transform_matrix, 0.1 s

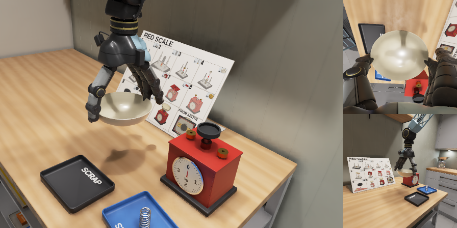R 619 -249 191, 0 0 -100, 91 -42 0, 138, tips 0 -83 176, 30 98 175, 0 78 179, -30 98 175. Camera 72 -541 514, 84 25 -49, 34 -94 9
matrix: 0.415 0.910 -0.004 0.619 0.910 -0.415 0.003 -0.249 0.001 -0.005 -1.000 0.191; gripper: 0.138; thumb: 0.000 -0.083 0.176; index: 0.030 0.098 0.175; middle: 0.000 0.078 0.179; ring: -0.030 0.098 0.175

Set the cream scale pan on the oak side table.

matrix: 0.414 0.910 -0.004 0.618 0.910 -0.413 0.007 -0.201 0.005 -0.006 -1.000 0.165; gripper: 0.123; thumb: 0.000 -0.072 0.179; middle: 0.000 0.063 0.181
